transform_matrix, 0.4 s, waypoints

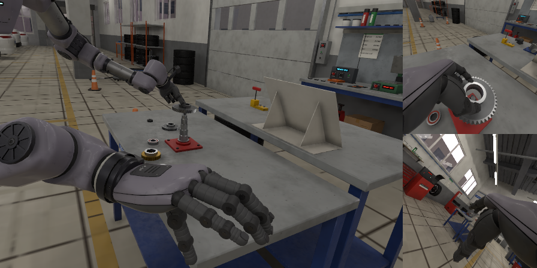R 536 -239 259, 66 -27 -70, 68 -19 71, 96, tips 15 -12 123, 26 105 124, 5 106 125, -16 106 122, -40 102 103. L 405 663 204, 60 7 -79, 21 -97 7, 32, tips 15 -13 124, 23 -76 126, 5 -45 63, -12 -43 56, -28 -40 50. Base. Camera 501 -492 484, 0 94 -34, 100 3 7
right matrix: 0.331 0.679 0.655 0.536 0.942 -0.194 -0.274 -0.239 -0.059 0.708 -0.704 0.259; gripper: 0.096; thumb: 0.015 -0.012 0.123; index: 0.026 0.105 0.124; middle: 0.005 0.106 0.125; ring: -0.016 0.106 0.122; little: -0.040 0.102 0.103
left matrix: 0.768 0.211 0.605 0.405 0.213 -0.975 0.070 0.663 0.604 0.075 -0.793 0.204; gripper: 0.032; thumb: 0.015 -0.013 0.124; index: 0.023 -0.076 0.126; middle: 0.005 -0.045 0.063; ring: -0.012 -0.043 0.056; little: -0.028 -0.040 0.050
base: 0.000 0.000 0.000

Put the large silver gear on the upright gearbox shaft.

right matrix: 0.331 0.679 0.655 0.537 0.942 -0.194 -0.274 -0.239 -0.059 0.708 -0.704 0.259
left matrix: 0.766 0.212 0.607 0.405 0.213 -0.974 0.071 0.664 0.606 0.075 -0.792 0.113; gripper: 0.017; thumb: 0.022 -0.048 0.115; index: 0.020 -0.042 0.114; little: -0.027 -0.040 0.050
